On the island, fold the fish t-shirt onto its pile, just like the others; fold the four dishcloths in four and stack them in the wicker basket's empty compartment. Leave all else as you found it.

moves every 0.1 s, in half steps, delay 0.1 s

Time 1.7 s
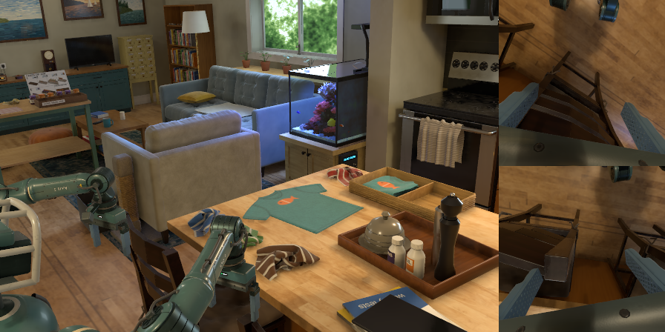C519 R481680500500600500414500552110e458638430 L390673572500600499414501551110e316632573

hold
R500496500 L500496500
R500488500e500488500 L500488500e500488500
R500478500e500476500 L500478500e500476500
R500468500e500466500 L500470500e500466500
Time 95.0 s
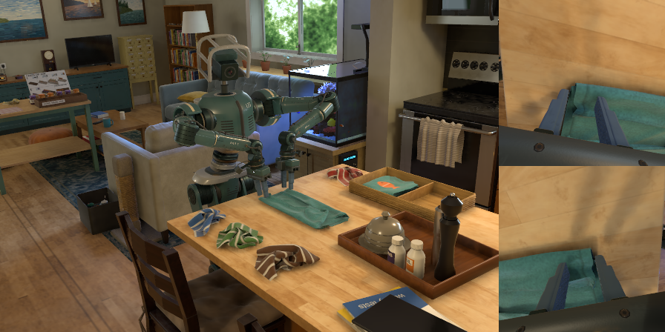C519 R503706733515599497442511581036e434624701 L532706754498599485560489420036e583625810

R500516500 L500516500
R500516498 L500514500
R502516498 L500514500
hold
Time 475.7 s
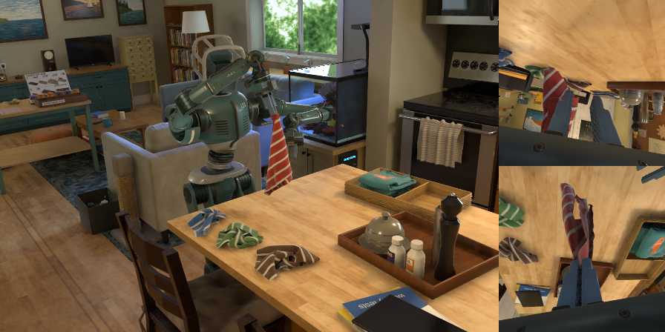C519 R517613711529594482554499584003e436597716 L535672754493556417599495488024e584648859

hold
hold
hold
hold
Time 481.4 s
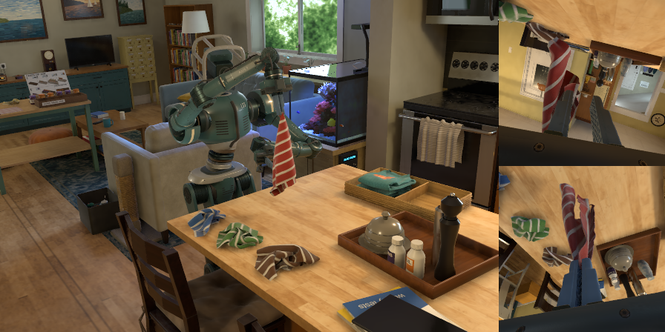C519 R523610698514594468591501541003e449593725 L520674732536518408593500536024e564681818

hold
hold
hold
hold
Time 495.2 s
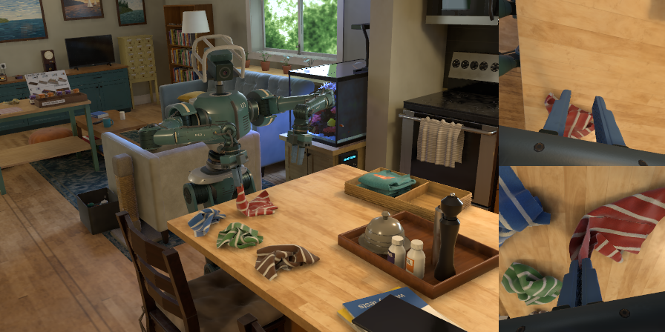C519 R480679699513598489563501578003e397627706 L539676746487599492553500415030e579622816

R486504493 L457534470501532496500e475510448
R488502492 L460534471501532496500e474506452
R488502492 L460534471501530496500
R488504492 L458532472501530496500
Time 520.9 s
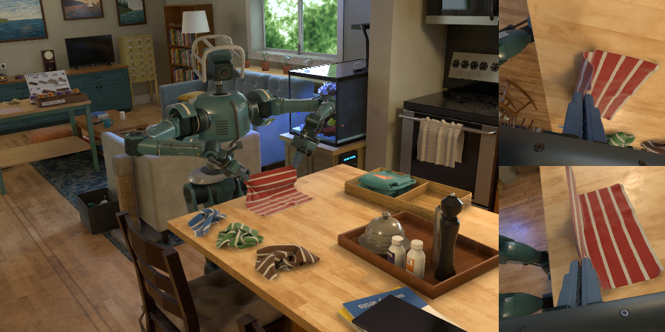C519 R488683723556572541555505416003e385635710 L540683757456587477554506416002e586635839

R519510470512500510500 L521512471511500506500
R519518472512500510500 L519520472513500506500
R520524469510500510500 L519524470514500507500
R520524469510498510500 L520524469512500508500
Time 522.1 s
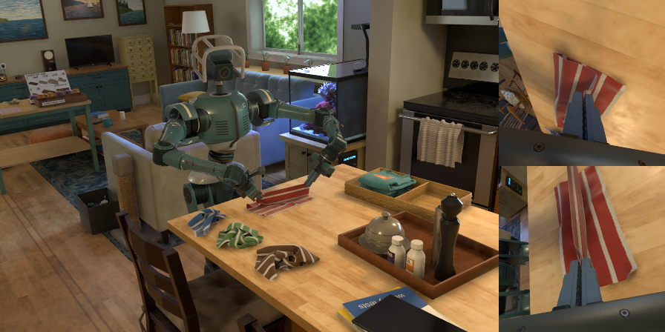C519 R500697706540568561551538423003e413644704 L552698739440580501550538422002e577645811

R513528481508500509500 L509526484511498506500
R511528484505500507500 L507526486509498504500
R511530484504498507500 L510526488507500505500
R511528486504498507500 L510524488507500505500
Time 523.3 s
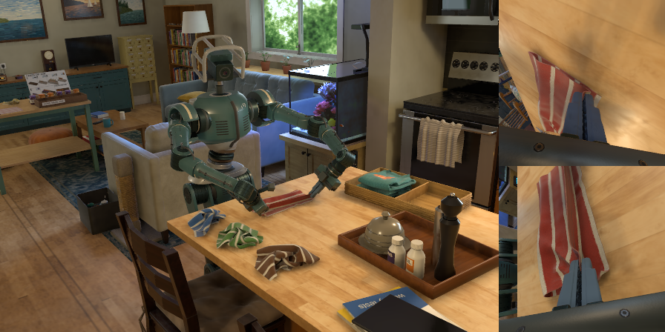C519 R503705701536568565549545425003e420647704 L554704735438578506549545425002e573647805

R486464521486500489500e442472495 L488466521486500493500
R486464521488500490500e447472498 L487466519486500493500
R484466523488502490500e449476500 L486468521486500491500
R481470528487500488500 L485468525486500491500
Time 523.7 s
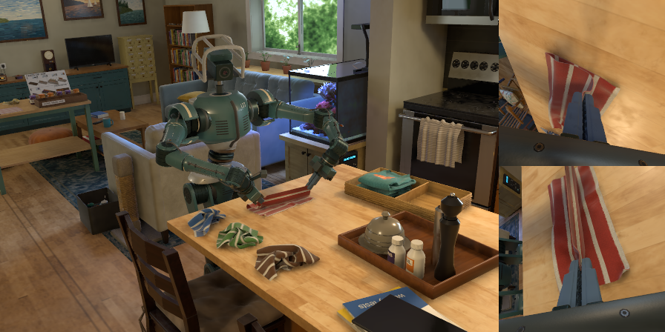C519 R500697706542570557552533421003e408642704 L551697739443582497552533421002e580642816

R480472531488500490500 L481470530486500493500
R480472531488500490500 L480472532486500493500
R478472531488500490500 L480472534486500493500
R476474533488500492500 L480472534486502493500
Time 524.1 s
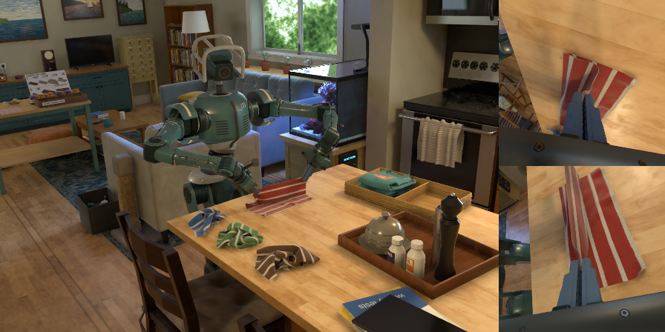C519 R495690713548572550554521418003e396638706 L547691746449585488554521418002e584639828

R478474533488500492500 L480472532488502490500
R478474533488500490500 L480472532488500490500e508480543
R478478533488500490500 L478476533486500493500e507482544
R476494533486500493500 L477492537486500493500e503490546
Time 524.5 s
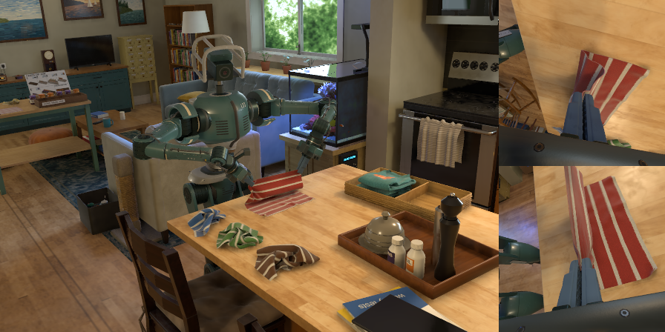C519 R491684720554573543554509417003e386636709 L542685754455587480554509417002e586635838

R475512538488500492500 L477510539488500492500
R473520540488500490500 L475518540488500492500
R473520538488500490500 L473520540488500492500
R473520538488500492500 L474518542488500492500
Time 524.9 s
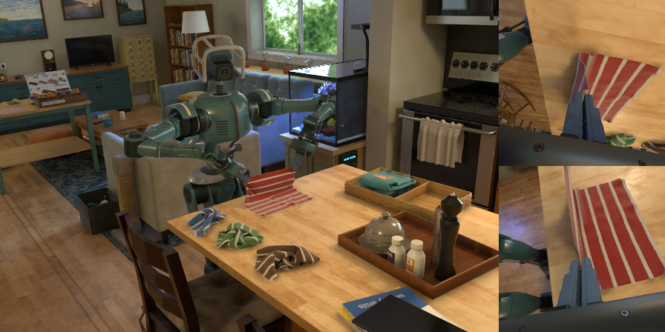C519 R485686729559572536555497416003e377637713 L536687762460587471555497416002e586635848

R473520540488500492500 L475518540488500492500
R480520531491500494500 L481520530489500494500
R485524519493498495500 L486522521491500496500
R489526516493498495500 L489524516493500495500
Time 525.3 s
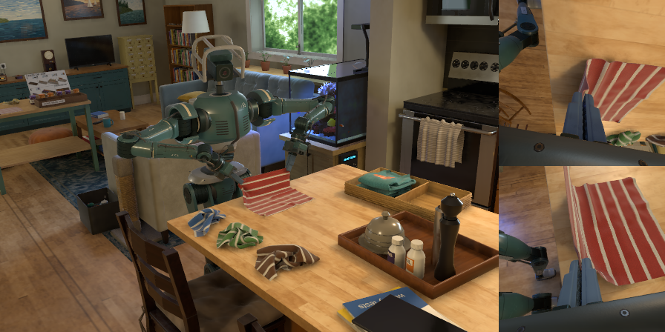C519 R480691737563571530554487417003e371638717 L531691770465586463554487417002e586637856

R492520512493500495500 L493520514495500495500
R503500495500500500500e503490495 L504500497502500500500
R514478477507500507500e518488486 L516480478507500505500
R520468468512500508500e525488483 L522470469512500508500
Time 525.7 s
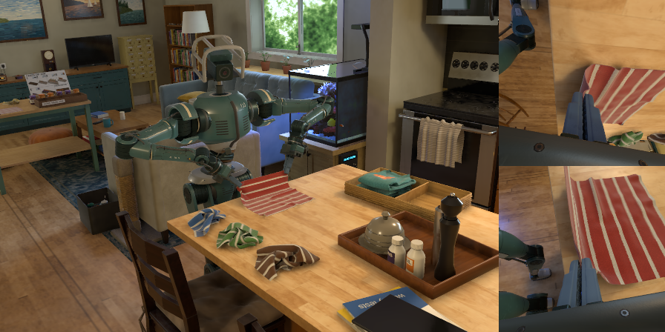C519 R480692737564571529554485417003e372637716 L531693771466586462554485417002e586637855

R520468469512500508500e523490483 L522468467512500508500
R520476469512500508500 L520476468512500508500
R520486468514500509500 L522486467512500508500
R520490466514500509500 L522492467514500507500
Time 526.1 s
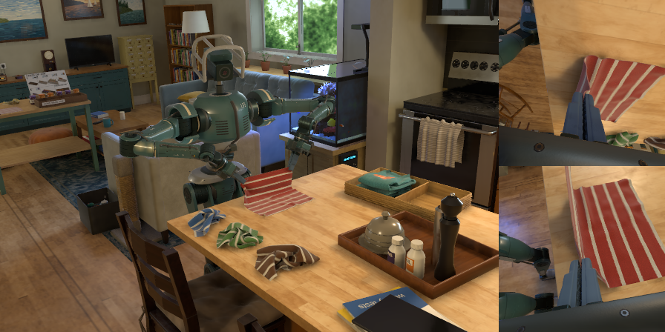C519 R484687730559572536555497416003e379636713 L535687763460587470555497416002e586636847

R522492467512500508500 L520494468514500507500
R524502465514500509500 L522502465514500509500e497498454
R523514463517500513500 L525514462516500511500e496500450
R525518460515500513500e549510482 L527520460518500511500
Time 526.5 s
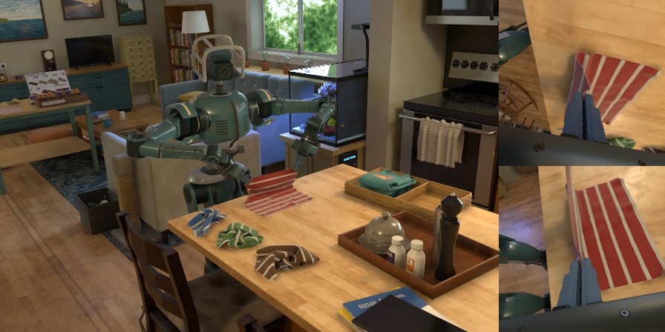C519 R489686722554572544555510417003e388637708 L540687756454586480554510417002e586636837

R525516462514500511500e552502484 L525518462516500509500e492510449
R516510477e531502490 L514512479509500504500e492514471
Re508506498
hold
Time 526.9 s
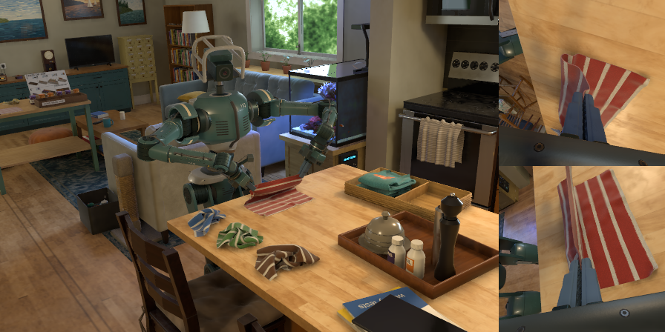C519 R494690716549571550554521418003e395638706 L545690749449585488553521418002e584637829

L498502500500500500500
R500502500500500502500
L502500500
hold
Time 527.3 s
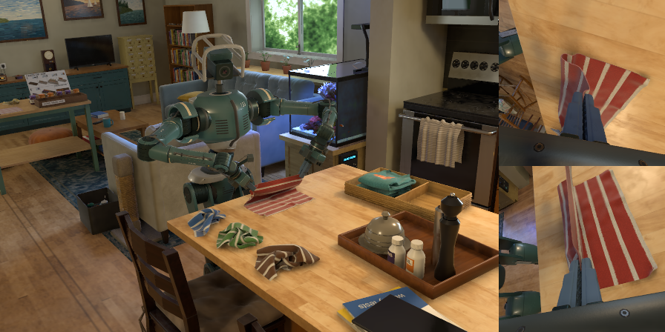C519 R493690716549571550554521418003e395638706 L545690749449585488553521418002e584637829

hold
hold
R504508491505500503500 L505508493505500503500
R511516484509500506500 L509518486509500506500
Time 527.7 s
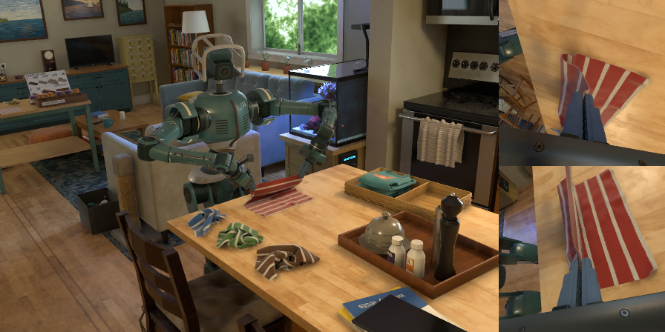C519 R493690716549571550554521418003e396639706 L545690749449585488553521418002e584637828

R514520479512500508500 L511522482512500508500
R514520479510500510500 L511520482512500508500
R513520481510498510500 L511520484512500508500
R513522481510498508500 L511522484511500506500
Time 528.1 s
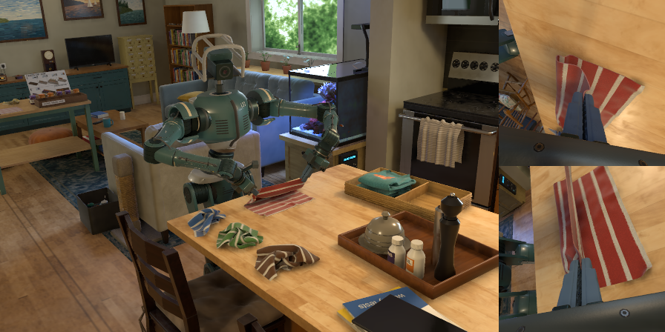C519 R496694711544570556552532421003e404641704 L547695745444582496551531420002e581641821

R513524481510500508500 L511524484511500506500
R511524482510500508500 L511528484512500508500
R511526482510500508500 L509528484512500508500
R513528481510500510500 L509528486511500506500
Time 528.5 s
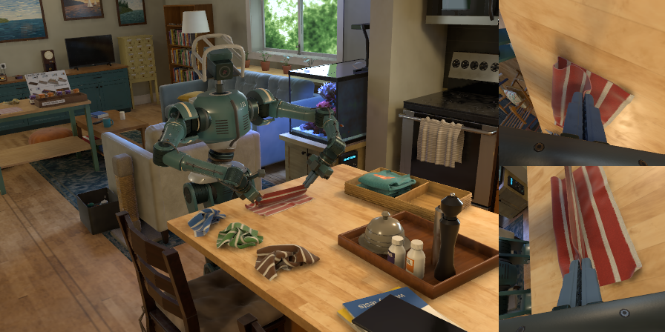C519 R499699707539568562550541424003e413645704 L550700742439579503549541423002e577645812

R513532483508498509500 L509528486511498504500
R511534484505498507500 L507528486509498504500
R506522489 L505518493505500503500
R502508498500500502500
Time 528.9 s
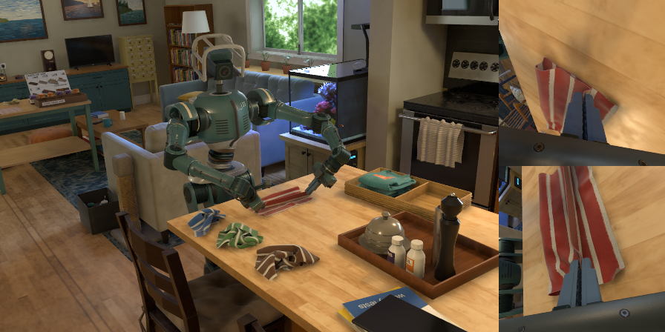C519 R501706703534566566548548427003e422649705 L552706739436576508548548427002e573648806

hold
hold
hold
hold
R504498491 L506500491
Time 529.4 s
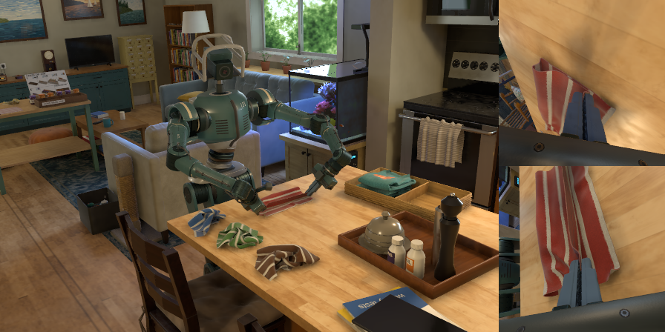C519 R502707703534567566548548427003e422649705 L552706739436576508548548427002e573648806

R509498484 L511500484
R508500488
L502500498
R500500500
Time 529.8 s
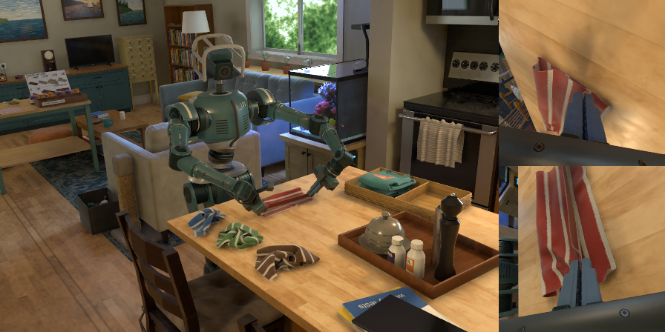C519 R503707701534567566548548427003e425649705 L553706736436576508548548427002e571649803

hold
R500500500500500500511 L502500500500500500512
R502498498 L502498498
R503498495498500500500 L501498496
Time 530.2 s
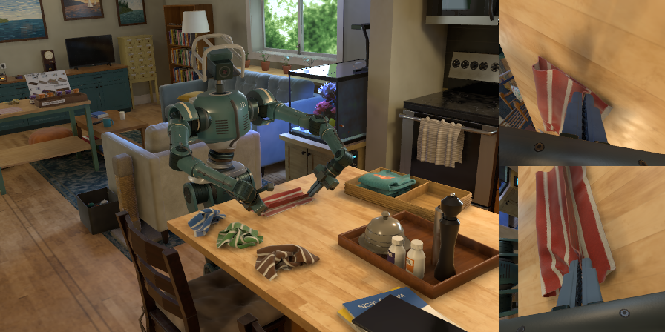C519 R503706701534567566548548427012e425649705 L553706736436576508548548427012e571648803

R506500491487498498500 L504500491492502491500
R509504486477496498500e501478494 L509502484486504482500
R511504484473494497500 L513502483484504481500e512480508
R513502483473494497500 L511504482484504481500e510478508
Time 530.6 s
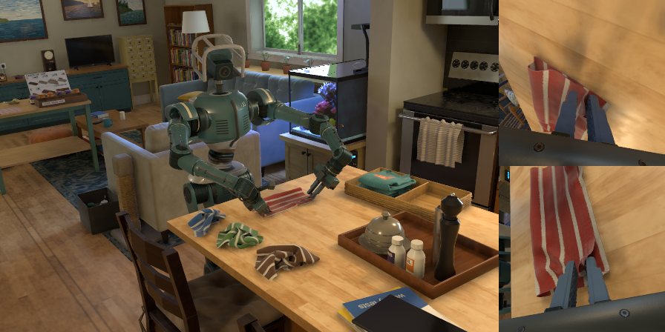C519 R504707699533574559550539423014e425645705 L555706734443582504550539423014e572646804

R511504482473496497500 L512502479484502479500e508488511
R513504481473498497500 L514504479484502479500e507490505
R513504481473498499500 L514504479486502480500
R511500482474498501500 L512500479486502480500
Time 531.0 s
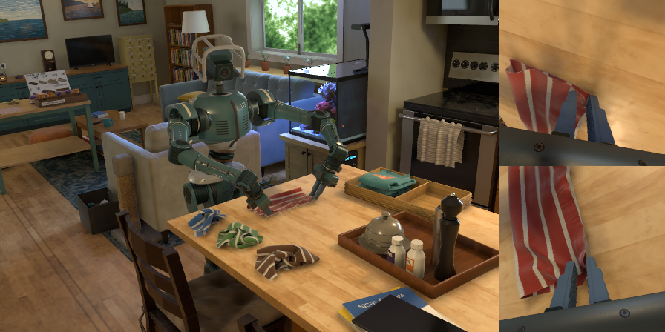C519 R507708695533584544553522418014e425642704 L558707729456590495553521418014e574643805

R509484484474498505500 L513486481490502480500
R504468489475498509500 L511470486496500478500
R502460491478498511500 L510464488498500478500
R500464490480498510500 L510466490498502480500
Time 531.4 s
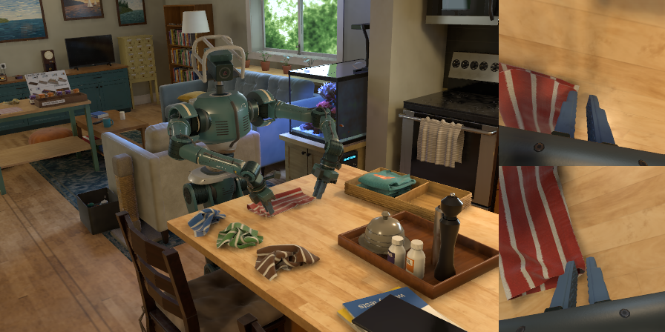C519 R509703692528592527554508416014e426634704 L560703726471595490555508417014e574638805

R501476494487498507500 L507480493499502486500
R502492498494500503500 L504494497
L500500500
hold
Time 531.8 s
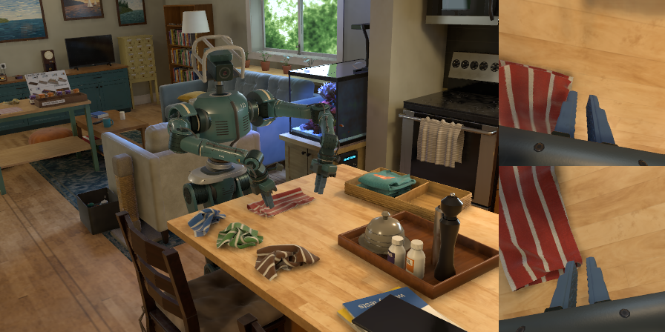C519 R509699690524595520555503416014e426631704 L562699725479597490554503416014e574635804

R500500502
hold
R504498509498494500518 L502498502500506500518
R509496525496482503500 L505496503500516498500
R513492536493472504500 L507494505499524496500
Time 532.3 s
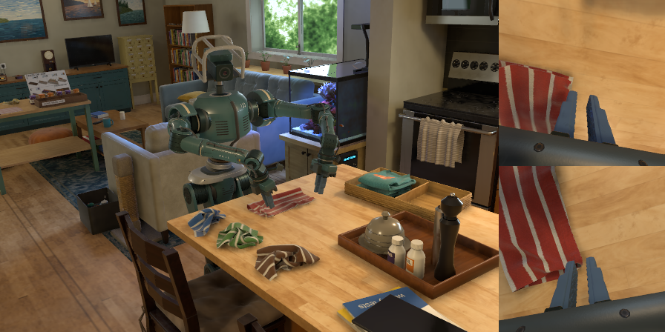C519 R510699692523595520558503418021e428631704 L562699725479597490551503414024e573635804

R514490540491470504500e525480505 L509494506501528496500
R516490540493470504500 L509492504501528496500
R516492538493472504500 L507492505499526496500
R516492538493472504500 L507492505499526496500e499490496
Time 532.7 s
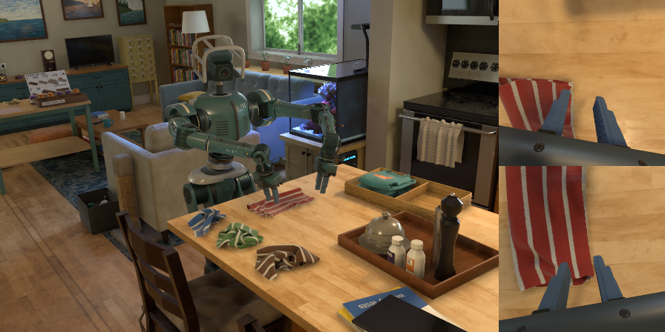C519 R513697701516597518575500434032e433627706 L564697726480598495533502405032e573635803

R514492538493470505500 L509492504499528494500e497490496
R514492540493470505500 L509494504499528494500e497494494
R516492538493472504500 L509496504499526496500e497492496
R515490536493472504500 L509492504499526496500e499496496
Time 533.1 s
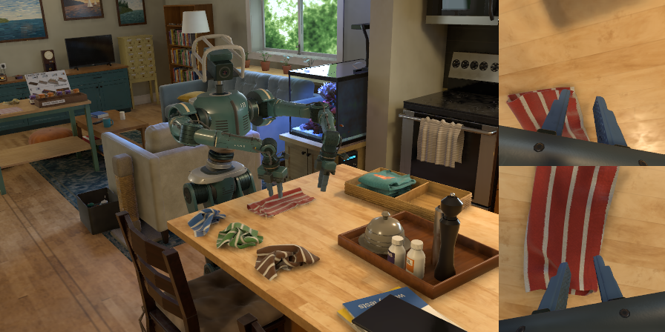C519 R516695709509598515588500452032e439625708 L566696727483598498512500401032e572633802

R516492538493470504500 L507490505499526496500
R516492540491470504500 L507494507499526496500
R516492538491472504500 L509494504499526496500
R518496537492472502500 L505496503499528496500
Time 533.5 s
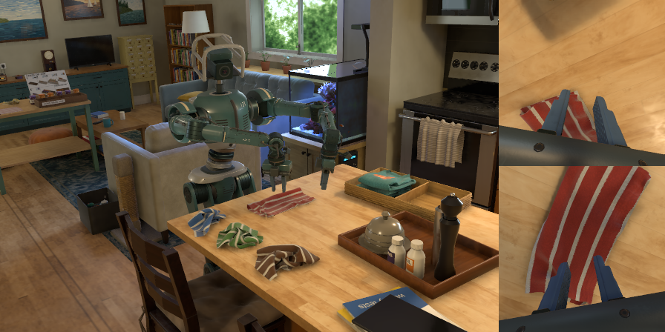C519 R520693718503599510596500473032e446622710 L567694728485599501492499400032e572633802

R521504537492470502500 L494504503500528498500
R524510538490468502500 L486510503498528500500
R526514538490468500500 L484510503496528501500
R526514540490468500500 L487510505496528501500
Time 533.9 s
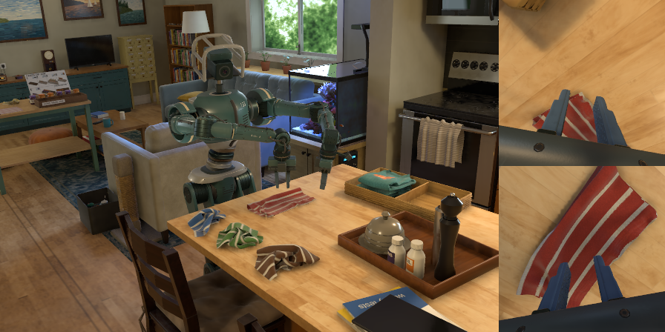C519 R525694726500600503600500496032e453622714 L566695729487599503470498405032e572634802

R526512538490470500500 L486510503498528500500e500500500
R526512538490470500500 L484510503498528500500e498500498
R526512538490470500500 L484510503498530500500e498500498
R528510537490470500500 L486510503496528501500
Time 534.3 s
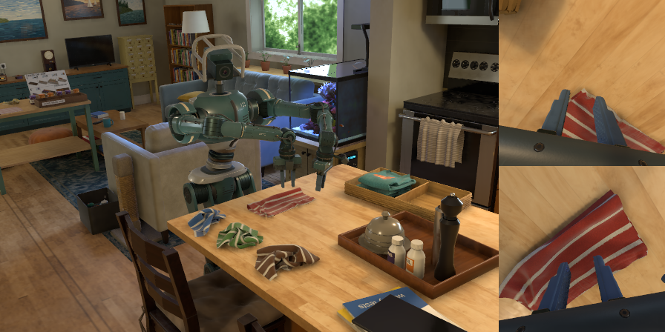C519 R531697734500600496598501520032e461623719 L562697730487599504450496413032e572634802

R528510539490468500500 L486510503496528501500
R526512540490468500500 L486510503498528500500
R528512537490468500500e535498532 L486510503498528500500
R528512537490470500500 L484510503498528500500
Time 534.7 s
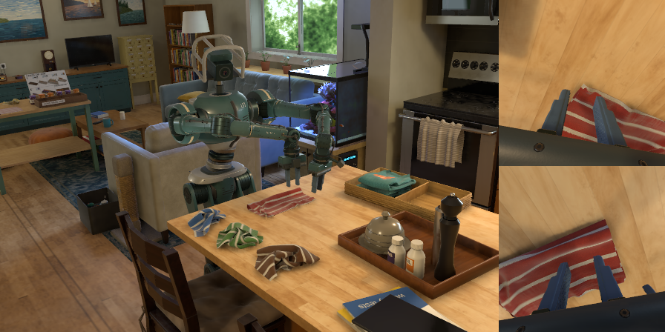C519 R537699743502599488590504543032e469624726 L560700730487599504432495427032e572635801

R528512539490470500500 L484510503496528501500
R520510531492476502500 L488508502498522500500
R509504513 L496504501500510500500
hold
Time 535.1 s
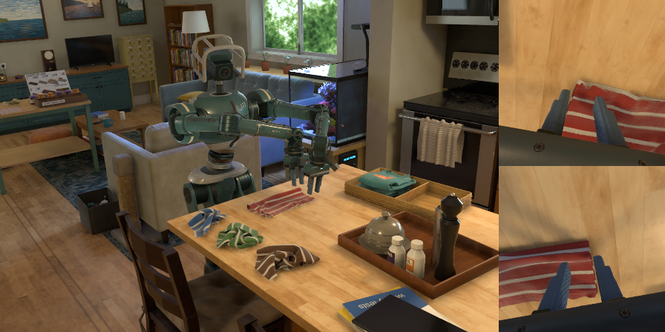C519 R542701750504598482580508560032e474624731 L557702731488599505420493440032e571636801

hold
hold
R500510500 L498512500
R500522498500498498500 L498522500
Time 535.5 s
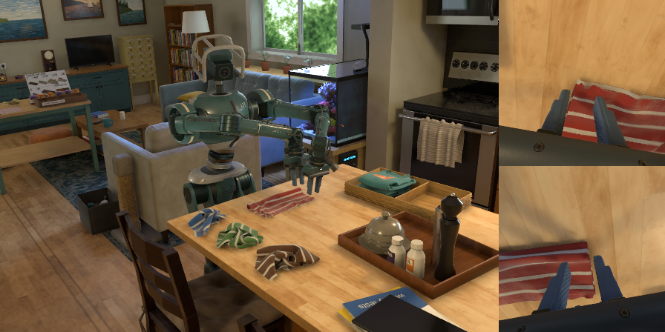C519 R542701750504598482580508560032e474625731 L557702731488599505420493440032e571637801

R497528496 L496528501500498500500
R497526496500498500500 L496526501
R498522500 L498518500
R500514500 L500512500
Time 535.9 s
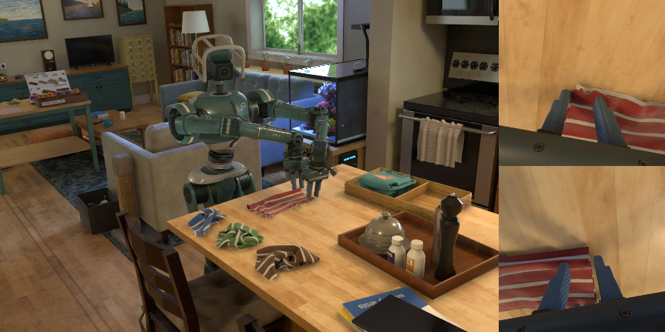C519 R541707750505598482579507561032e474628731 L556707731488599505421493440032e571640801

R500510500 L500508500
R500510500 L500508500
R500512500 L500508500
R500510500 L500510500
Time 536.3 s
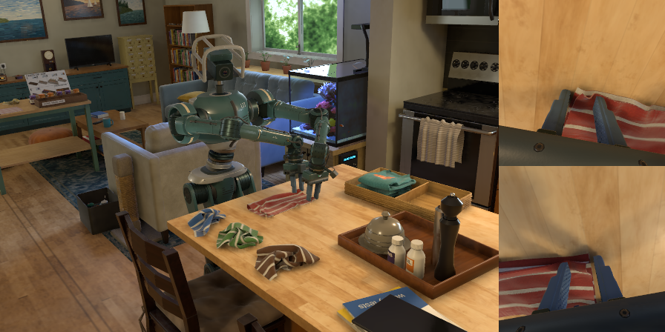C519 R541710750505598482579507561032e474630731 L556709731488599505421493440032e571640801

R502506500 L500510500500500502500
hold
hold
R500506498500500500469 L500510498500500502468
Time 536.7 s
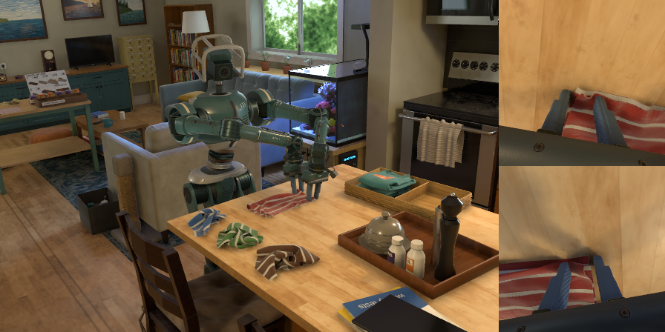C519 R541710750505598482579507561031e474630731 L556709731488599505421493440032e571640801

R499506496 L498510498
R497506496 L493510495
R495506493 L493508495
R497506496 L498508498
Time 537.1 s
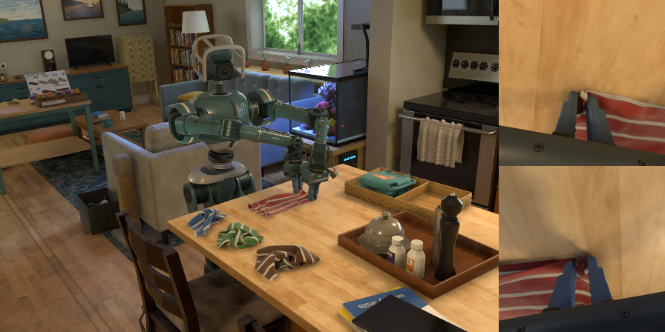C519 R541710749505598482579507561009e474630730 L555709730487599505421493440005e570641800

R498506498
R497506496 L498508498
R497506496 L496508499
R497506496
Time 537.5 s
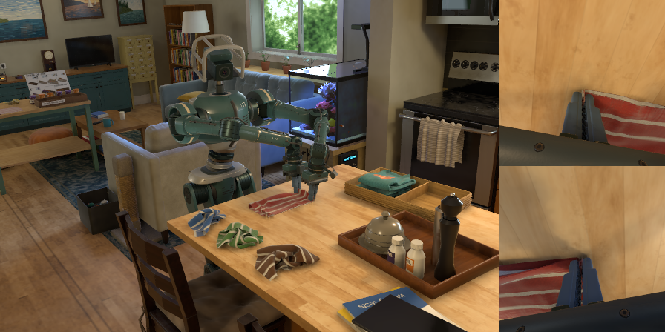C519 R540710749505598482579507561004e474630730 L555709730487599505421493440003e570641800

hold
hold
R497488494502500500500e495482497 L496494499502500500500
R495470493e488474490 L496478499504498497500e499480496
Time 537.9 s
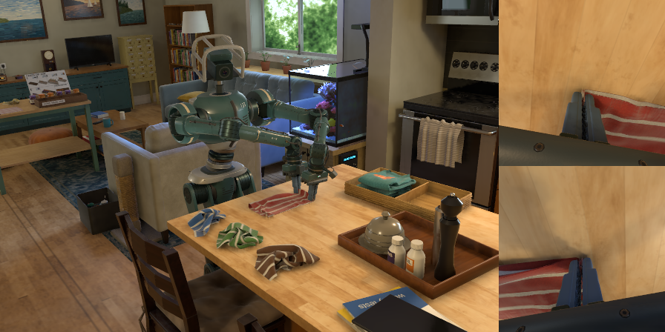C519 R540709749506598482579507561004e473628729 L555708730487599505421493439003e570640800

R493460495504498497500e483476485 L495466497503498495500e496474493
R491456498503496495500 L495460497503498495500e497474494
R486446493502490498500 L491448498504490497500e497472496
R479436488502484498500 L490436500504484499500
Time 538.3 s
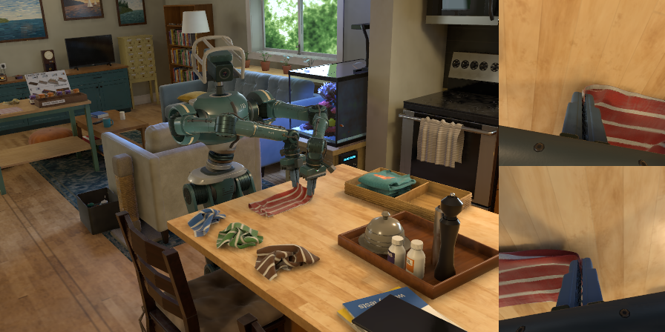C519 R538699747508598484576504564004e468622726 L553699729490599507423497436003e569635798

R477428486504482497500 L489430498504482499500
R475430487504480499500 L487430498504480499500
R477430486502480500500 L487430498504480499500e494458499
R477432486502480498500 L488432500504480499500
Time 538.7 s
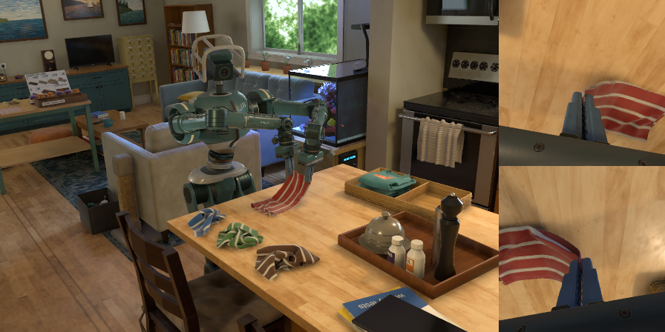C519 R533683744512599488566501575004e459614720 L551684729490599508433499425003e569626798

R475438485500474498500 L486436503502474500500
R472444483500470500500e458472484 L483444505500468502500
R472446481500468500500 L483446507501466504500
R472446481500466500500 L483448507502468502500
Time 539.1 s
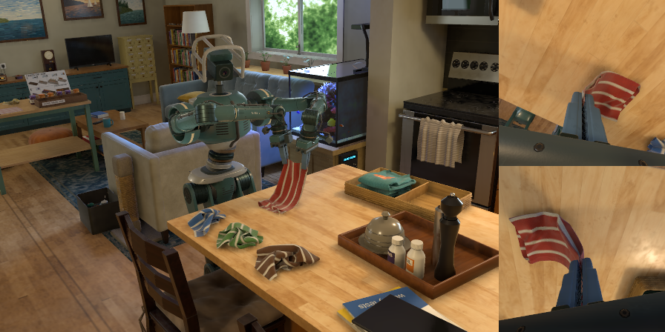C519 R527670741516598491548500587004e450608716 L547670730487599506452499412003e569620800

R472448481500466500500 L481446508502468502500
R472448481500466500500 L481446506500466502500
R472446481500466500500 L481448508500466502500e498468511
R472446481500466500500 L481446508500466502500
